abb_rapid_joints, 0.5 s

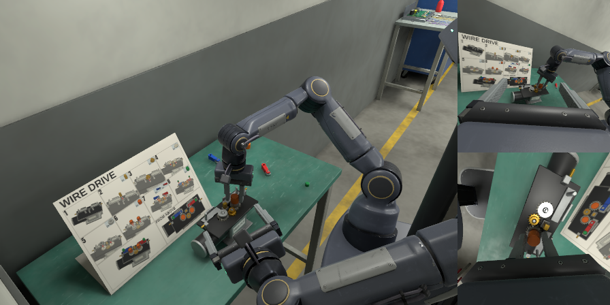R joints 5 48 53 86 128 -83 -43, 478 -38 942, 0 0 -100, 98 18 0, 33. L joints 28 -17 -6 121 64 72 84, 371 235 1144, 65 -73 -21, -68 -69 26, 110. Torso joints 450. Base. Camera 196 664 1664, 32 -75 -59, -93 -38 -2
T_ROB_R: MoveAbsJ [5.3,48.4,52.7,85.7,128.0,-83.0,-42.8], vmax, fine, tool0;
T_ROB_R: g_MoveTo 33.0;
T_ROB_L: MoveAbsJ [27.8,-17.4,-6.1,121.3,64.1,71.7,83.6], vmax, fine, tool0;
T_ROB_L: g_MoveTo 110.0;
Set_torso [449.9];
Set_base [0.0,0.0,0.0];

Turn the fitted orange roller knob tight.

T_ROB_R: MoveAbsJ [9.9,54.2,63.5,85.7,120.3,-89.2,-101.9], vmax, fine, tool0;
T_ROB_L: MoveAbsJ [27.7,-17.5,-6.0,121.2,64.1,71.7,83.8], vmax, fine, tool0;
Set_base [0.1,-0.2,0.0];
